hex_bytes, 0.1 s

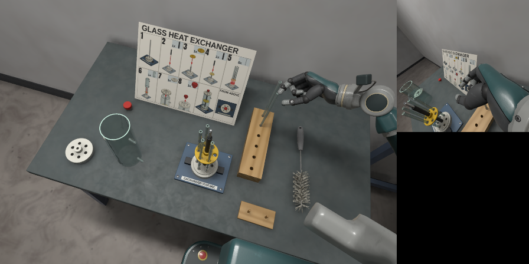R 269 609 431, -84 52 -17, -19 1 98, 10, tips 15 28 124, 15 64 125, 7 43 74, -10 40 66, -21 39 59. Base. Camera 918, 4 89 46, 100 -4 0

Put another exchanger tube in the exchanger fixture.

74880F7B573E803874E47800800800800800800800800800800800800800800800800800800
